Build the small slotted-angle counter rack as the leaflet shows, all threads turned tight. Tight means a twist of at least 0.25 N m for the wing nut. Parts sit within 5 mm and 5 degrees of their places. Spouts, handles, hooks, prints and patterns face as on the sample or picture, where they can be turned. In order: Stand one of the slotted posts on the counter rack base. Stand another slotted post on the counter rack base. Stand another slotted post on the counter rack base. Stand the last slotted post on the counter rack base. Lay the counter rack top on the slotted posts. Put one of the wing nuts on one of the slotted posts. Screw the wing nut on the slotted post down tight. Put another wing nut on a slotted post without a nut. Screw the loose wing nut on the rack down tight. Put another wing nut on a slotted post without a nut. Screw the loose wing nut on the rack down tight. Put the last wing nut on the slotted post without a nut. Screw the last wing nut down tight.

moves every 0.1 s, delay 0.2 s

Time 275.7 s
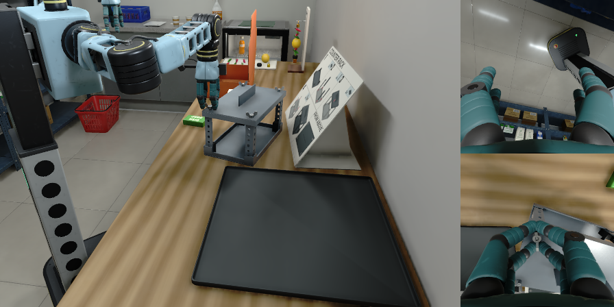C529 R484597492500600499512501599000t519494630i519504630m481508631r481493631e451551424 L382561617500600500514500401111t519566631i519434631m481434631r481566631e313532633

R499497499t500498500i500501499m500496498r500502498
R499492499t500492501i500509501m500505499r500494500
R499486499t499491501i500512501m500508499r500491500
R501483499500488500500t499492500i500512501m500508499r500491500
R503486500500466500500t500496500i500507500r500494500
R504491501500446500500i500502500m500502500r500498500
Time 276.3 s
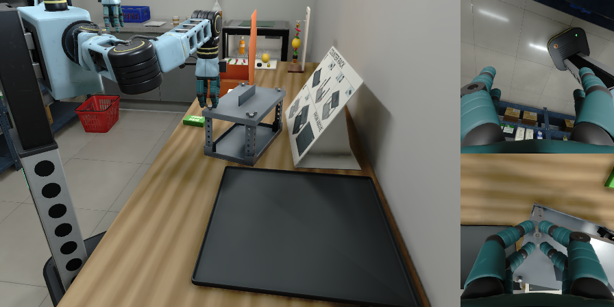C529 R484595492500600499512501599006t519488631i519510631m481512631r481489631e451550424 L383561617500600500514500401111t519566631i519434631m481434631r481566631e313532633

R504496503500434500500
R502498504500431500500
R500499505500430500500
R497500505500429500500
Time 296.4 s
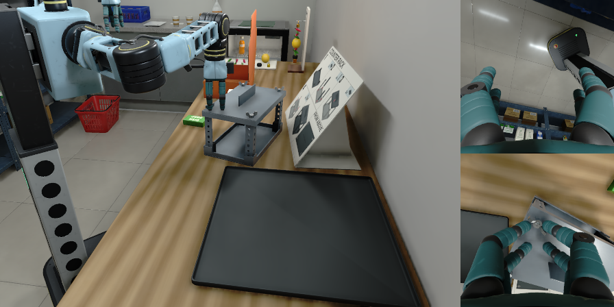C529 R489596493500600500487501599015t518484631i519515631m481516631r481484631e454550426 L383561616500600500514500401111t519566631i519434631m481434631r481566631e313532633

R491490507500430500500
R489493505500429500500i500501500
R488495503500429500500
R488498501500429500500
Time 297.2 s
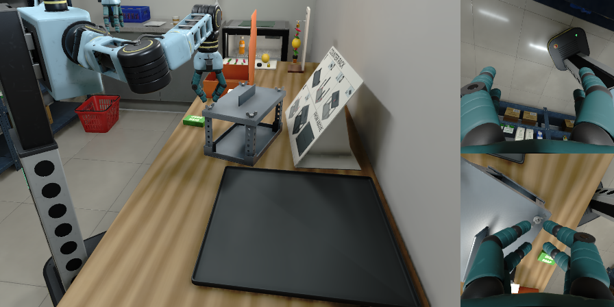C529 R484592497500600500402500479016t518484631i519516631m481516631r481484631e455551427 L383561617500600500514500401111t519566631i519434631m481434631r481566631e313532633

R492500491500429500500
R494501489499429500500e491499492
R497505489499429500500
R499511489500430500500
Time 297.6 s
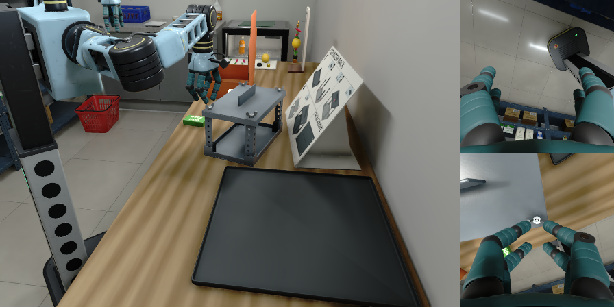C529 R481591494501600500449500414016t518484631i519516631m481516631r481484631e452549424 L383561617500600500514500401111t519566631i519434631m481434631r481566631e313532633

R500514492
R499513499500498500500
R499509506500539500500
R499504510500562500500
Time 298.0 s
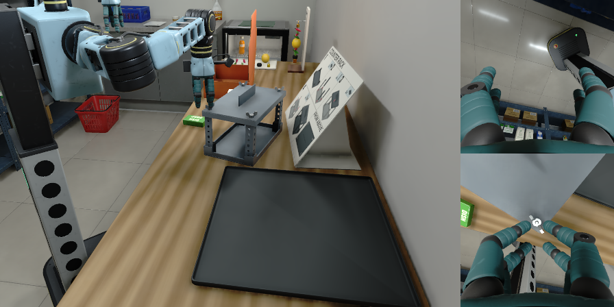C529 R480594491500600500524500403016t518484631i519516631m481516631r481484631e448548422 L383561617500600500514500401111t519566631i519434631m481434631r481566631e313532633

R501501511500569500500
R503500510500570500500
R506500508500570500500
R507500506500571500500
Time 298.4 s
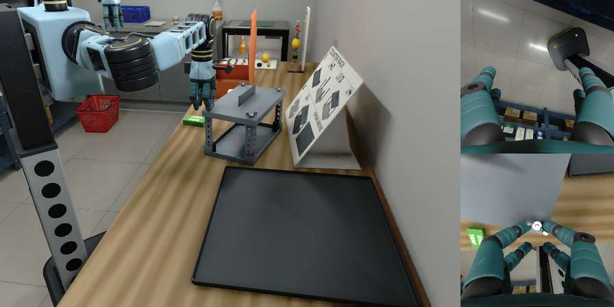C529 R480597493500600500479500402016t518484631i519516631m481516631r481484631e451549424 L383561617500600500514500401111t519566631i519434631m481434631r481566631e313532633

R509499505500571499500
R510500503500571499500t501500500
R510500501500570499500
R510499498500570500500
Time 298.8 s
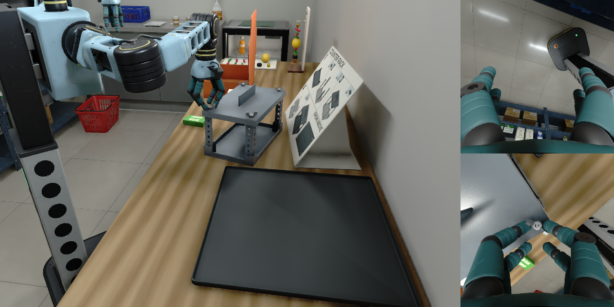C529 R483597496500600500409500459016t518484631i519516631m481516631r481484631e454550426 L383561617500600500514500401111t519566631i519434631m481434631r481566631e313532633

R510499496500571500500i500499500
R509500494500571500500
R507500492500571499500
R506499490500570499500
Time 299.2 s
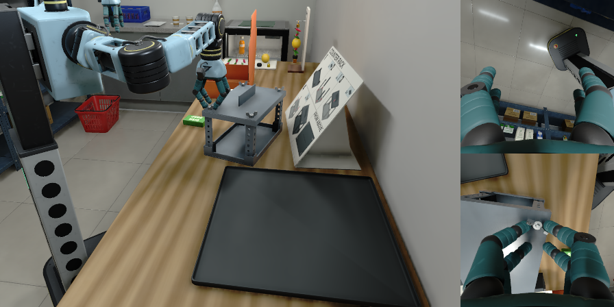C529 R486597497500600500404500529017t519484631i519517631m481516631r481484631e455551427 L383561617500600500514500401111t519566631i519434631m481434631r481566631e313532633

R504499489500570499500
R502499489500570500500
R500500491500558500500i500498500e495498495
R500500494500536500500e497500497
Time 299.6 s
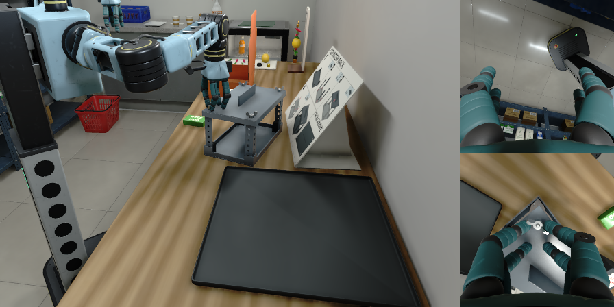C529 R489597493500600500467500594017t519484631i519517631m481516631r481484631e454550426 L383561617500600500514500401111t519566631i519434631m481434631r481566631e313532633

Rt500501500e499502497
R499499499500505500500
Ri500498499
R499500499
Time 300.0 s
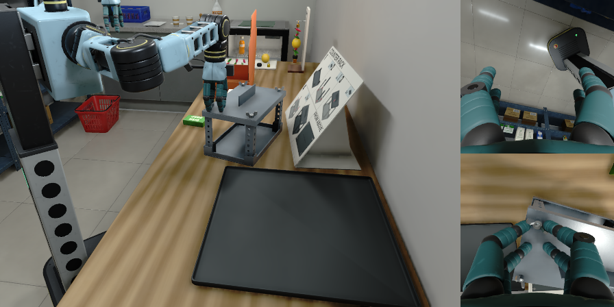C529 R489597491500600500517500598017t519484631i519516632m481516631r481484631e452550425 L383561617500600500514500401111t519566631i519434631m481434631r481566631e313532633

hold
R500499500500496499500t499500500
R499497503500477500500
R499495507500455500500
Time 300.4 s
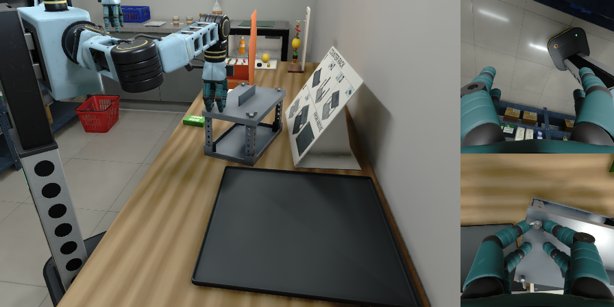C529 R489597491500600500519500598016t519484631i519516631m481516631r481484631e452550425 L383561617500600500514500401111t519566631i519434631m481434631r481566631e313532633

R498492509500438500500
R496491510500432500500i500501500
R493489509500430500500t501500500
R491489508500430500500
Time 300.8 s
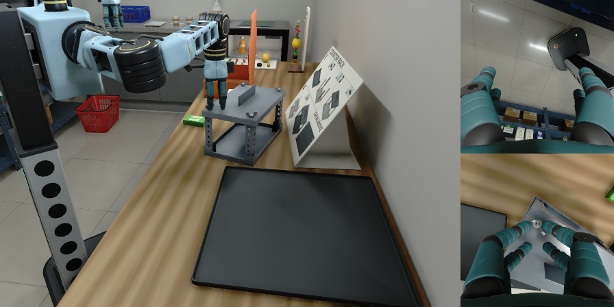C529 R489595493500600500478500597015t518484631i519515631m481516631r481484631e454551426 L383561616500600500514500401111t519566631i519434631m481434631r481566631e313532633

R490491506500429500500
R489494505500429500500
R488497502500429500500
R488499500500430500500
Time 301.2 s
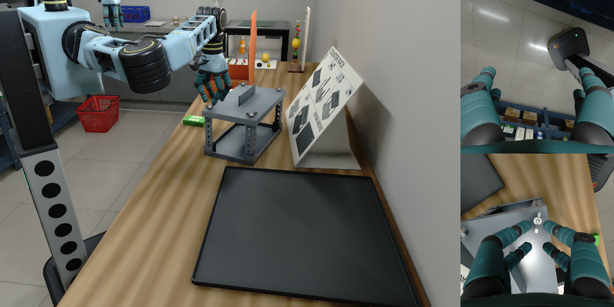C529 R487592496500600500419501558016t519484631i519516631m481516631r481484631e456551428 L383561617500600500514500401111t519566631i519434631m481434631r481566631e313532633

R488499497500430500500
R489499495500430500500
R490499493500430500500
R491500491500429500500
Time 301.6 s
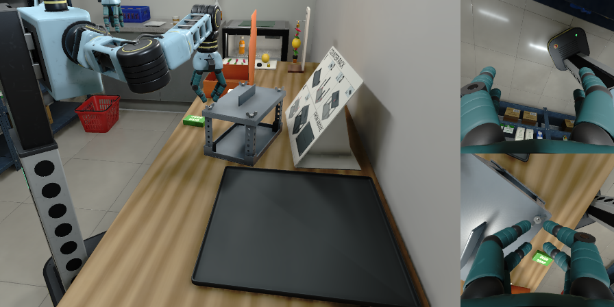C529 R483591496501600500405500469016t519484631i519516631m481516631r481484631e455550427 L383561617500600500514500401111t519566631i519434631m481434631r481566631e313532633

R493501490499429500500e491498492
R495503489499429500500e491500493
R498508489500430500500
R499513490500437501500
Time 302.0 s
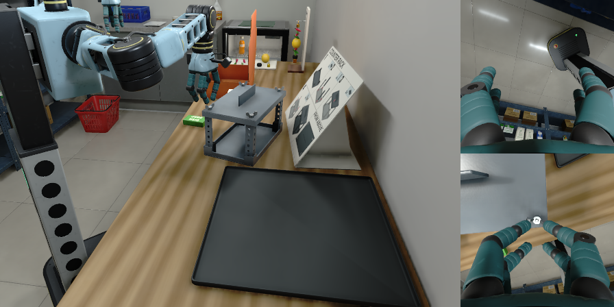C529 R480592494500600500459500409016t519484631i519516631m481516631r481484631e451549424 L383561617500600500514500401111t519566631i519434631m481434631r481566631e313532633

R499514495500476500500
R498511502500520500500
R499506508500553500500
R501502511500566500500
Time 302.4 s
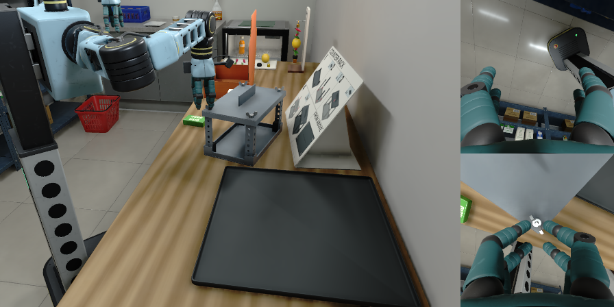C529 R480595491500600500526500403016t519484631i519516631m481516631r481484631e448548422 L383561616500600500514500401111t519566631i519434631m481434631r481566631e313532633

R503501511500569500500
R505500509500570499500
R507500507500571499500
R508500506500571500500
